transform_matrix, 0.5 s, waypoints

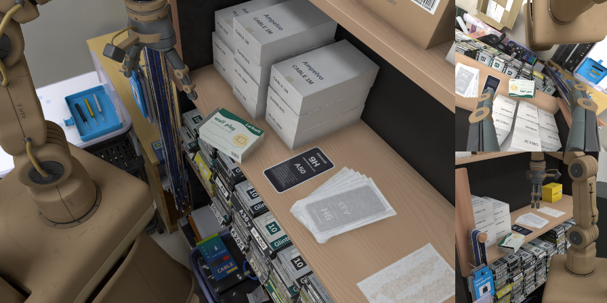R 242 -120 606, 0 0 -100, 0 100 0, 106, tips 0 -63 122, 10 62 123, -10 62 123. Camera -132 -469 1029, 54 32 -78, 50 -86 0
matrix: -1.000 0.000 0.001 0.242 0.000 1.000 -0.001 -0.120 -0.001 -0.001 -1.000 0.606; gripper: 0.106; thumb: 0.000 -0.063 0.122; index: 0.010 0.062 0.123; middle: -0.010 0.062 0.123

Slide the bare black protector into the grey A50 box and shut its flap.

matrix: -1.000 0.000 0.001 0.242 0.000 1.000 -0.001 -0.121 -0.001 -0.001 -1.000 0.588
